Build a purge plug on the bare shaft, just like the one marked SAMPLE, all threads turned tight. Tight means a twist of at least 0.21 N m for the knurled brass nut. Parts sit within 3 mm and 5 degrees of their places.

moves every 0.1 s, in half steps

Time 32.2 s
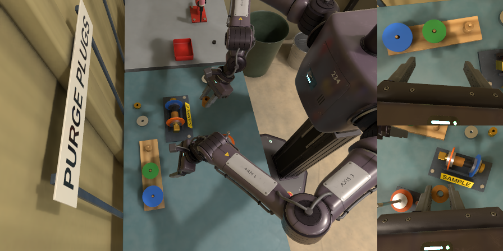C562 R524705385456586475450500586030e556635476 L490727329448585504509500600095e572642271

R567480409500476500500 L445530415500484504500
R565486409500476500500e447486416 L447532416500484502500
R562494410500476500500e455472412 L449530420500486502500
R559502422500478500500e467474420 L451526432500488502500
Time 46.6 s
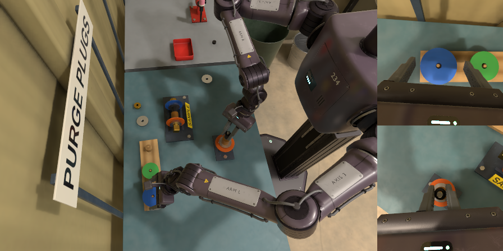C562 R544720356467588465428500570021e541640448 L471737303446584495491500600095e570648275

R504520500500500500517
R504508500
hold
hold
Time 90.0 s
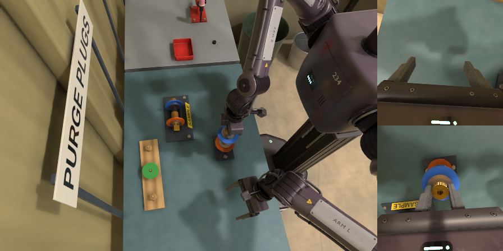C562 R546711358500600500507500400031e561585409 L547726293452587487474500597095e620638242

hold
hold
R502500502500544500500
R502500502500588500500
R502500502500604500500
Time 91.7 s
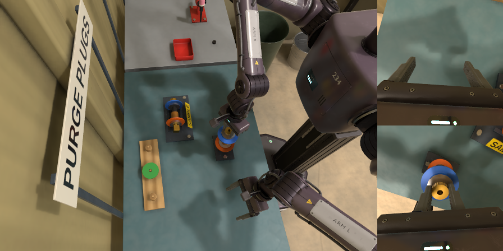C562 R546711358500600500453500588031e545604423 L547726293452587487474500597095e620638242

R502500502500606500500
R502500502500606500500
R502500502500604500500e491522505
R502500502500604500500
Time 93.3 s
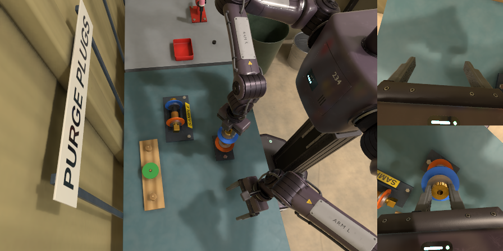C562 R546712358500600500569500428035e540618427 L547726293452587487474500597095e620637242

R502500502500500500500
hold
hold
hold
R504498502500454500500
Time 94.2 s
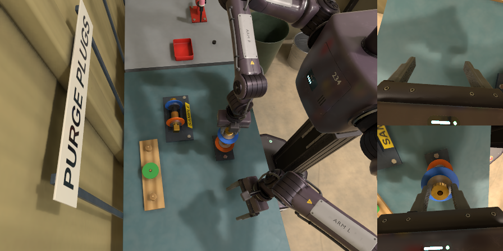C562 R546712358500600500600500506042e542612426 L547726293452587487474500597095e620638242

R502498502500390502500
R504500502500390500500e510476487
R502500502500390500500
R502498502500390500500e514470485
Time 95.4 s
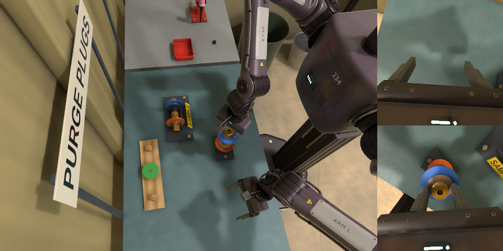C562 R546712358500600500416500554042e552594417 L547726293452587487474500597095e620638242

R502498502500390500500e523474478
R502498504500390500500
R502498502500390500500
R502500502500390500500e512490485
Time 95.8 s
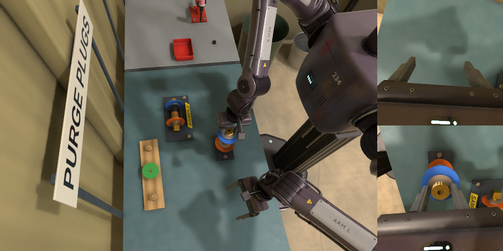C562 R546712358500600500403500474042e557588412 L547726293452587487474500597095e620638242

R502500502498390500500e505496492
R502500504500390500500e500500496
R502498502500390500500e498502498
R502498500500390500500e503500494
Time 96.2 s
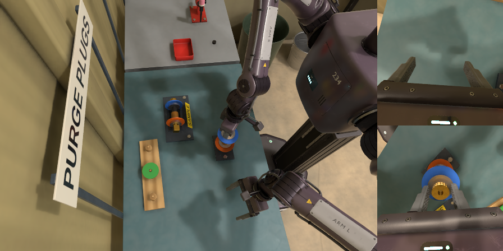C562 R546712358500600500446500416042e558587412 L547726293452587487474500597095e619638242

R502498502500398500500
R502498502500436500500
R502498502500478500500
R502500504500496500500
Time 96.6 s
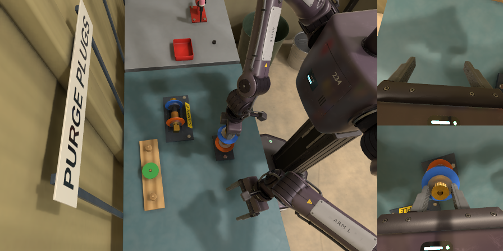C562 R546712358500600500492500400042e560586410 L547726293452587487474500597095e620638242

R502500502500500500460
R502498502500500500460
R502498502500500500460
hold
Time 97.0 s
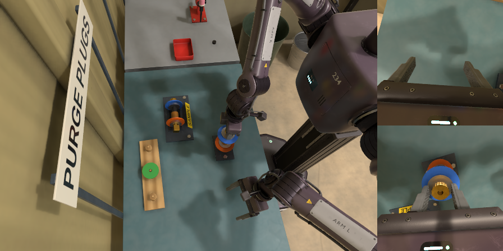C562 R546712358500600500492500400042e560586410 L547726293452587487474500597095e620638242

hold
R502500502498500500469
hold
hold
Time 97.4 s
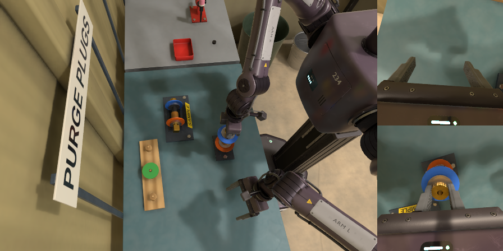C562 R546712358500600500492500400030e559586410 L547726293452587487474500597095e620638242

hold
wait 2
R502500502500546500500
R502500502500592500500
R502500504500606500500
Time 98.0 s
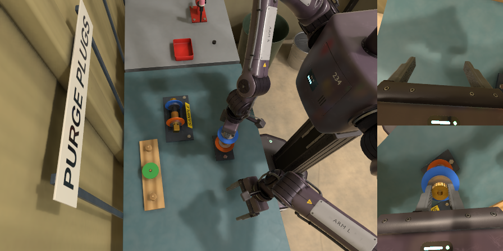C562 R546712358500600500451500413029e557588412 L547726293452587487474500597095e620638242

R502500504500606500500
R502500502500608500500e478524516
R502500502500610500500
R502500502500608500500
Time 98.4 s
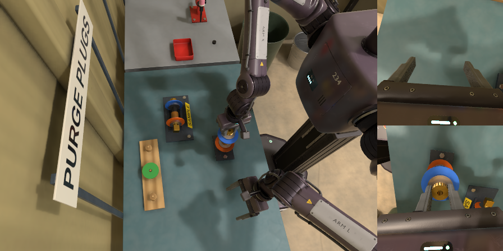C562 R546712358500600500403500477029e552593417 L547726293452587487474500597095e620638242

R502500504500608500500
R502500504500608500500
R502500502500608500500e483528512
R502500502500608500500
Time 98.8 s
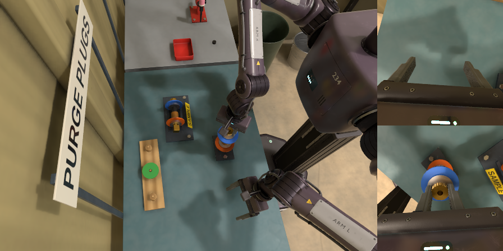C562 R546712358500600500417500555029e547600421 L547726293452587487474500597095e620638242

R502500502500608500500
R502500502500608500500e487528509
R502500502500608500500
R504500502500608500500
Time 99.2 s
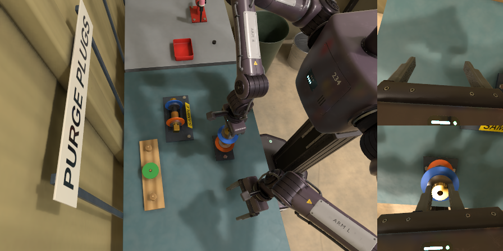C562 R546712358500600500483500599029e544606424 L547726293452587487474500597095e620638242

R504500502500608500500
R502500502500608500500e489526507
R502500502500608500500
R502500502500608500500
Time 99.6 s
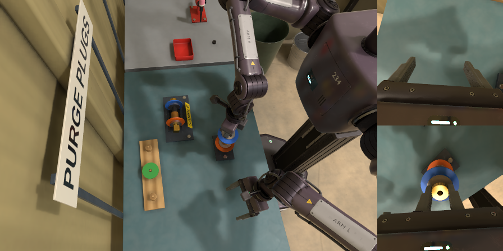C562 R546712358500600500560500580029e542612426 L547726293452587487474500597095e620638242

R502500502498608500500e493524507
R502500502498608500500e498508502
R502500502500608500500e500498496
R502500502500608500500e498504498
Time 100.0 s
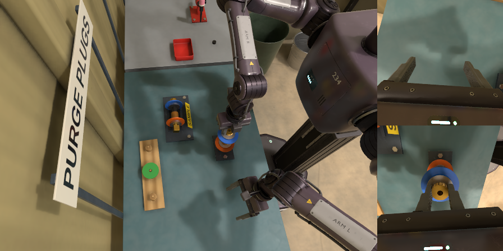C562 R546712358500600500599500510029e541615426 L547726293452587487474500597095e620638242

R502500502500608500500e500498498
R502500502498608500500
R502500502500608500500e496518502
R502500502500608500500e498508500
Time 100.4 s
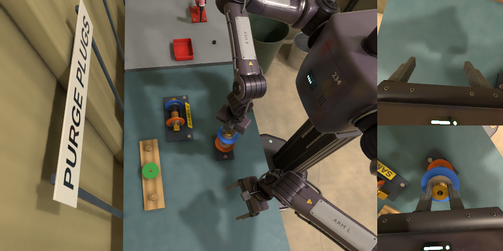C562 R546712358500600500576500434029e541616427 L547726293452587487474500597095e620638242

R502500502500600500513e500498500
R502500502500562500500
R502500502500522500500
hold
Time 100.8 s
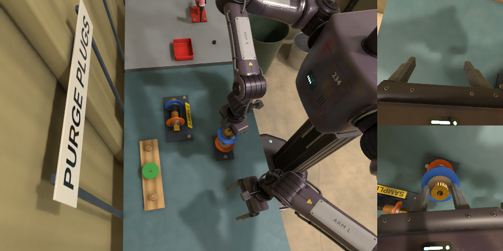C562 R546712358500600500546500411042e541616427 L547726293452587487474500597095e620638242

hold
hold
R502498502500454500500
R502498502500408500500e507474491
R502498502498390500500
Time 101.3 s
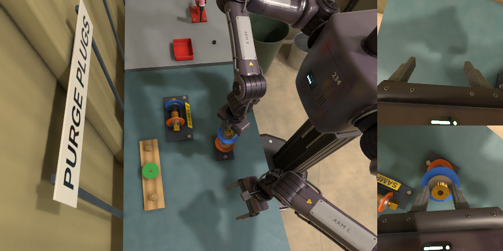C562 R546712358500600500565500424042e541614426 L547726293452587487474500597095e620638242

R502498502498390502500
R502498502500390502500e509474489
R502500502500390500500
R502498502500388500500e512472485
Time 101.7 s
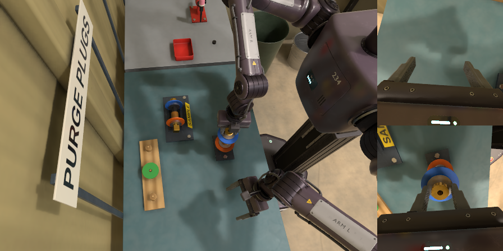C562 R546712358500600500600500508042e543608425 L547726293452587487474500597095e620638242

R502498502500390500500
R502498502500390500500e514472483
R502500502500390500500
R502498502500390502500
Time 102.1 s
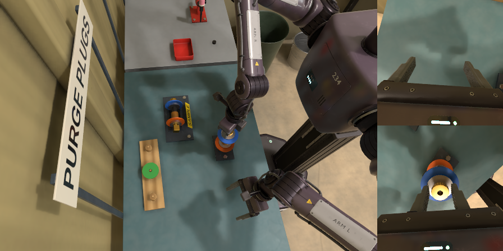C562 R546712358500600500560500580042e546602421 L547726293452587487474500597095e620638242

R502498502498390502500e516472486
R502498502500390500500
R502498502500390500500e521472478
R502500502500390500500
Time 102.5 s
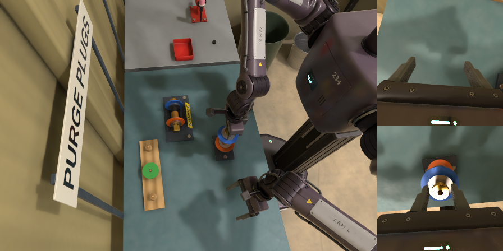C562 R546712358500600500492500600042e550595418 L547726293452587487474500597095e620638242

R502500502500390500500
R502498502500390500500e523472476
R502498504500390500500
R502498502498392500500
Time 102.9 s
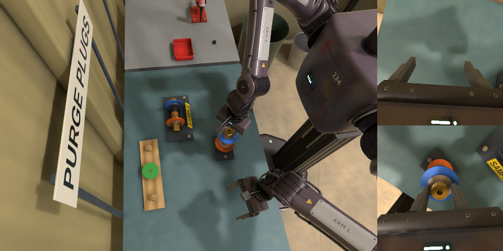C562 R546712358500600500415500552042e555589413 L547726293452587487474500597095e620638242

R502500502498390500500e509492491
R502498502500390500500e500500498
R502500504500390500500e500500496
R502500502500390500500e498502498
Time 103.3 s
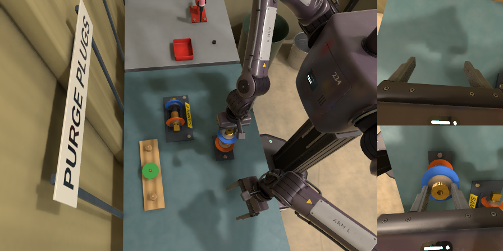C562 R546712358500600500404500472042e557588412 L547726293452587487474500597095e620638242

R502498502500390500500e500502496
R502498502500390500500e500500496
R502498502500390502500e498502498
R502500502500390500500e503500494
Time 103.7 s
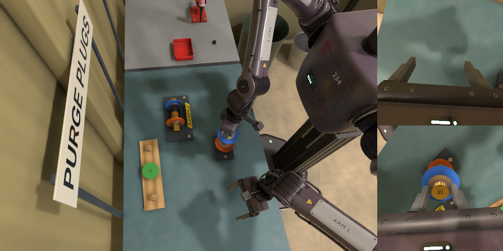C562 R546712358500600500457500410042e557588412 L547726293452587487474500597095e620638242

R502500502500398500500
R502498502500436500500
R502498502500478500500
hold
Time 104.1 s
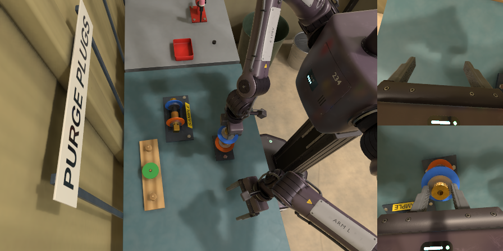C562 R546712358500600500505500400042e559586410 L547726293452587487474500597095e620638242

R502498502500500500460
R502498502500500500460
R502498502498500500460
hold
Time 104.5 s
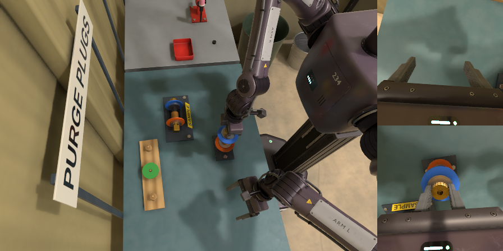C562 R546712358500600500505500400032e559586410 L547726293452587487474500597095e620638242

R502500502500500500490
R502500502500500500490
R502500502500500500490
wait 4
R502500502500546500500
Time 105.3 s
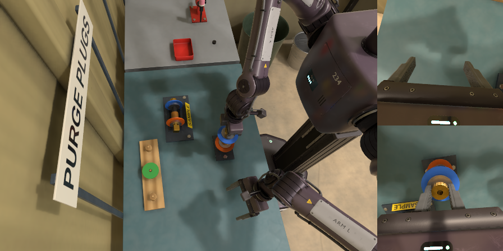C562 R546712358500600500505500400031e559586410 L547726293452587487474500597095e620638242

R502500502500594500500
R502500504500610500500
R502500502500610500500
R502500502500610500500
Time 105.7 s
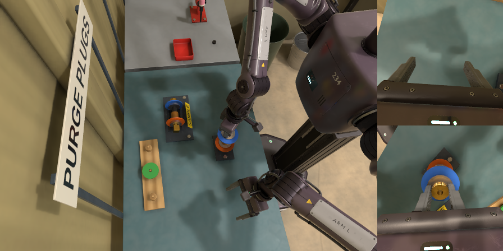C562 R546712358500600500435500424031e554591415 L547726293452587487474500597095e620638242

R502500502500610500500e478526518
R502500502498608500500
R502500502498610500500
R502500502500610500500
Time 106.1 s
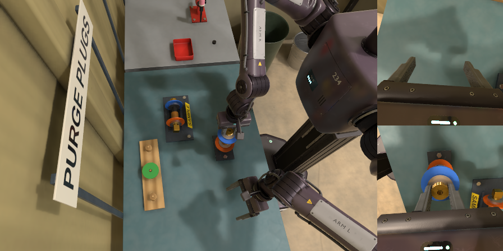C562 R546712358500600500401500487031e549597419 L547726293452587487474500597095e620638242

R502500502500608500500e483528510
R502500502500610500500
R502500502500610500500
R502500502500610500500
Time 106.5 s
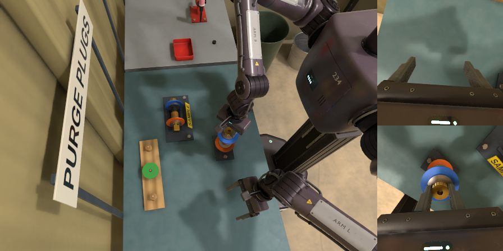C562 R546712358500600500430500572031e545604423 L547726293452587487474500597095e620638242

R502500502500610500500e487530509
R502500502500610500500
R502500502500610500500e489526509
R502500502500610500500
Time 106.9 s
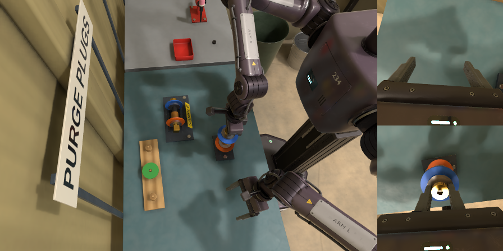C562 R546712358500600500506500600031e543610425 L547726293452587487474500597095e620638242

R502500502500610500500
R502500504500610500500e493524505
R502500504500610500500
R502500502500610500500e498504500
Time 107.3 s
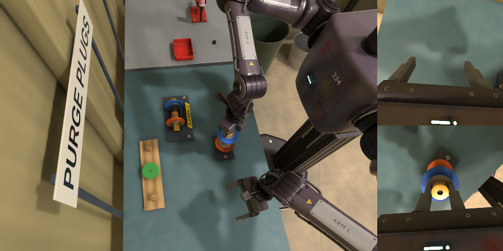C562 R546712358500600500578500562031e541616427 L547726293452587487474500597095e620638242

R502500502500610500500
R502500502500608500500e500498496
R502500502500610500500e500498498
R502500502500610500500e500498498
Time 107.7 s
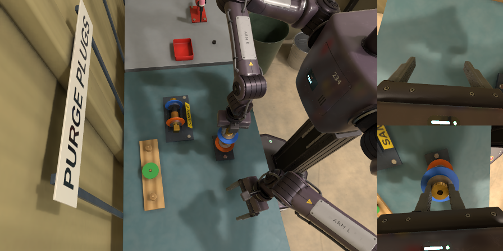C562 R546712358500600500599500484031e541615426 L547726293452587487474500597095e620637242

R502500504500610500500e500500500
R502500504500608500500
R502500502500602500511e496518504
R502500502500564500500
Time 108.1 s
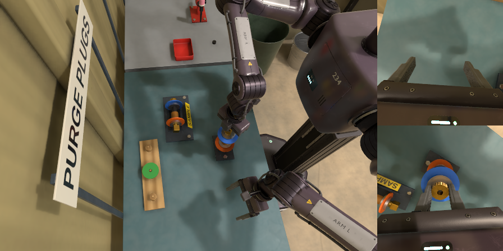C562 R546712358500600500557500418031e541617427 L547726293452587487474500597095e620638242

R502500502500522500500
hold
hold
hold
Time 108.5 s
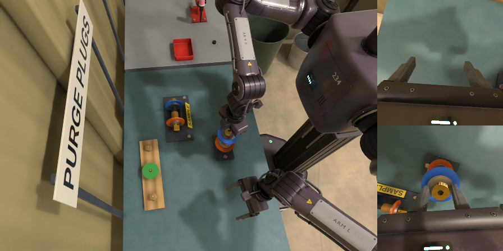C562 R546713358500600500549500413042e540618427 L547726293452587487474500597095e620638242

hold
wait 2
R502498502500454502500
R502498502500408502500
R502498502500392500500e507474493
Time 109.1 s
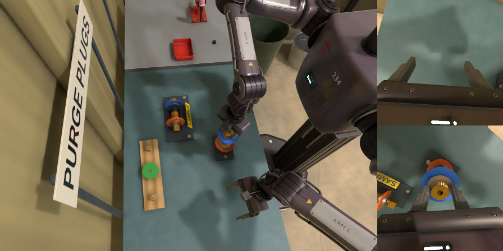C562 R546712358500600500575500434042e541616427 L547726293452587487474500597095e620638242

R502500502500390500500
R502498504500390500500e509470491
R502498504500390500500
R502498502500388500500
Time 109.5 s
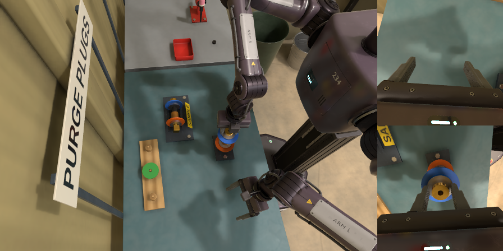C562 R546712358500600500599500511042e543609425 L547726293452587487474500597095e620638242

R502500502500388500500e512472485
R502498502500390500500
R504498502500390500500
R504500502498390500500e513474487
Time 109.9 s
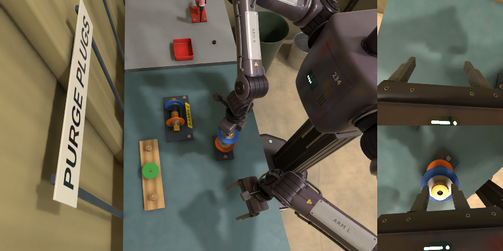C562 R546712358500600500558500581042e545604422 L547726293452587487474500597095e620638242

R502500502498390500500
R500498502500390502500e518470480
R502498502500390502500
R502498502500390500500
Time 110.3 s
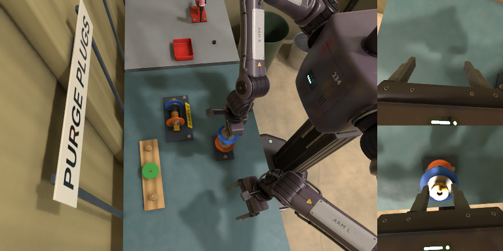C562 R546712358500600500489500599042e549597419 L547726293452587487474500597095e620638242

R502498502500390500500e521472478
R502498502500390500500
R502498502500390500500
R502500502500390500500e523476476
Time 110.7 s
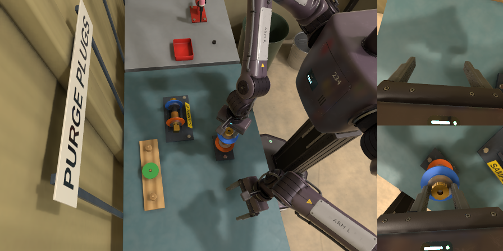C562 R546712358500600500413500549042e554591414 L547726293452587487474500597095e620638242

R502500502498390500500
R502498502498390500500e509492491
R502498504500390500500e496506502
R502500502500390500500e498504500
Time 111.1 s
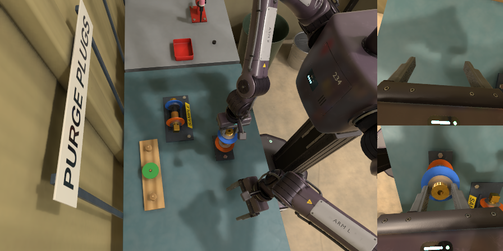C562 R546712358500600500405500469042e557588412 L547726293452587487474500597095e620638242

R502500502500390500500e500502496
R502498502500390500500e498502498
R502498502500398500500e498500498
R502498502500436500500
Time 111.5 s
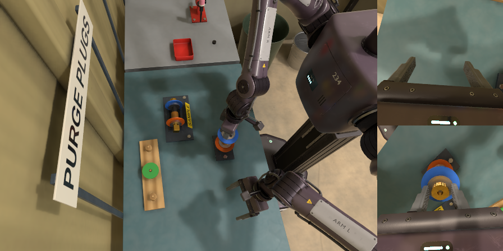C562 R546712358500600500457500410042e557588412 L547726293452587487474500597095e620638242

hold
hold
R502500502500500502460
R502500502500500502460
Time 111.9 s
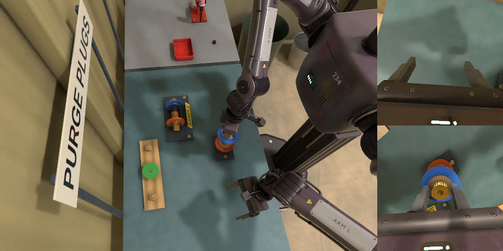C562 R546713358500600500467500406042e557588411 L547726293452587487474500597095e620638242

R502498502500500500460
hold
R502498502498502500466
hold
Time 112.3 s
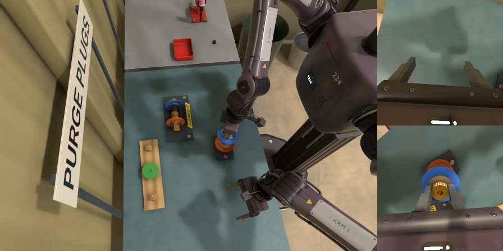C562 R546712358500600500467500406031e557588411 L547726293452587487474500597095e620638242

R502498502500500500500
hold
hold
hold
hold
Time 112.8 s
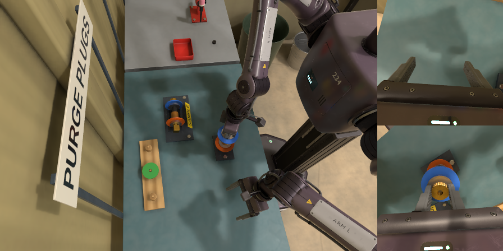C562 R546712358500600500466500406031e557588411 L547726293452587487474500597095e620638242

R502498502500546500500
R502498502500592500500
R502500504498608500500
R502500502498608500500
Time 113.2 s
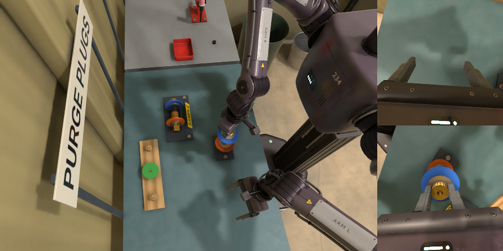C562 R546712358500600500422500437031e553592415 L547726293452587487474500597095e620638242

R502500502500610500500
R502500502500610500500e482526514
R502500502500610500500
R502500502500610500500
